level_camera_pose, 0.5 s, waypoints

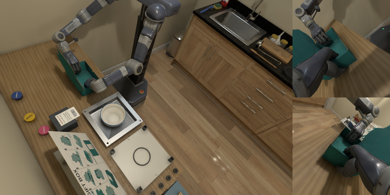R -312 1008 855, 11 99 -12, 69 -17 -70, 26, tips 15 32 123, 21 73 125, 4 72 125, -12 73 122, -28 71 109. L -163 1010 697, -3 100 4, 57 5 -82, 6, tips 14 -35 124, 21 -57 125, 4 -55 125, -13 -56 121, -28 -53 109. Base. Camera 1814, 17 82 55, 98 -21 0
R422752464511599488569483430026t500500500i500500500m500500500r500500500l500500500 L459753424497600504557505418006t500500500i500500500m500500500r500500500l500500500 B500500500

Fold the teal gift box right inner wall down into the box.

R421752465521596480568471433007t500511498i499490498m501494499r500497499l500497500 L459753424497600504557505418000t500493498i501504499m500503499
